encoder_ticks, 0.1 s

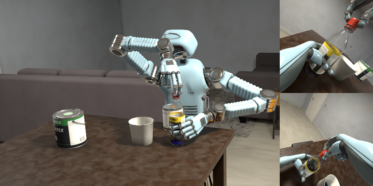R joints 140 59 -96 106 88 -60 67, 568 19 1131, 0 1 -100, 96 28 0, 25, tips 16 70 127, 25 112 127, 6 113 127, -9 65 58, -22 62 51. L joints 51 67 -50 122 7 -17 146, 563 3 963, -8 -97 -22, -100 9 -1, 68, tips 16 -43 129, 24 -125 127, 6 -129 128, -12 -131 123, -28 -132 106. Torso joints 281. Camera 2078 237 1531, -94 -24 -25, -23 97 -7
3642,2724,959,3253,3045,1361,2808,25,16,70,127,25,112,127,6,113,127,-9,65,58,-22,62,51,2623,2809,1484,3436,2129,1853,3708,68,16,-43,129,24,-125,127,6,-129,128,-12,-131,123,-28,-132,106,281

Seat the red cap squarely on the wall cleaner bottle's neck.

3710,2595,905,3195,3043,1189,3069,10,18,91,121,24,98,124,7,98,123,-10,65,58,-21,62,52,2626,2810,1483,3434,2131,1854,3708,53,16,-57,129,24,-111,126,6,-122,127,-11,-127,123,-27,-131,107,281
